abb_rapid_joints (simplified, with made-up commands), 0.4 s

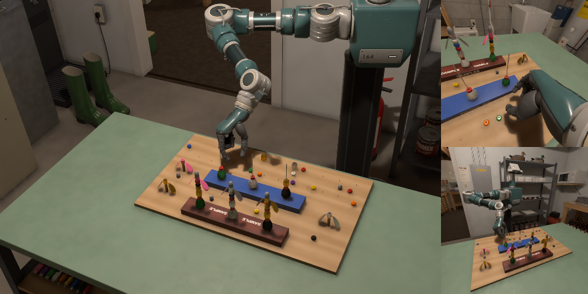R joints 75 94 -87 123 -141 65 -60, 477 -425 75, 42 18 -89, 41 -91 1, 18, tips 15 24 124, 15 70 126, 6 43 71, -10 41 63, -22 39 57. Torso joints 622. Base. Camera 1659 -247 1054, -77 -14 -62, -13 99 -6
MoveAbsJ [75.4,93.7,-87.4,123.2,-141.0,65.0,-60.5], v10, fine, tool0;
g_MoveTo 18.0;
Set_thumb [14.9,23.6,124.2];
Set_index [15.4,70.0,125.6];
Set_middle [6.4,43.2,70.6];
Set_ring [-10.0,41.2,62.7];
Set_little [-21.7,39.2,56.6];
Set_torso [622.2];
Set_base [0.0,0.0,0.0];

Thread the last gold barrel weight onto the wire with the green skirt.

MoveAbsJ [71.6,94.0,-89.3,136.8,-148.7,73.0,-48.7], v300, fine, tool0;
g_MoveTo 18.5;
Set_thumb [15.1,23.6,124.2];
Set_index [15.2,69.8,125.6];
Set_middle [6.4,43.7,74.2];
Set_ring [-9.9,41.1,65.4];
Set_little [-21.1,38.6,58.6];
